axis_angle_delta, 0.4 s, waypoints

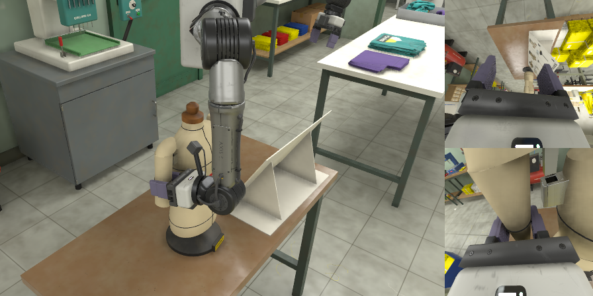R 16 -621 291, -97 20 -16, 21 97 -11, 39. L 363 257 419, -21 -27 -94, 76 -65 2, 78. Base. Camera 319 -1346 877, -18 83 -53, 97 23 3

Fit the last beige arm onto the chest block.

right position: 0.0 0.1 -0.1; rotation: -0.01 -0.12 -0.99 0.5; gripper: 2.8
left rotation: 0.24 -0.95 -0.19 0.1
base: 0.0 0.0 0.0
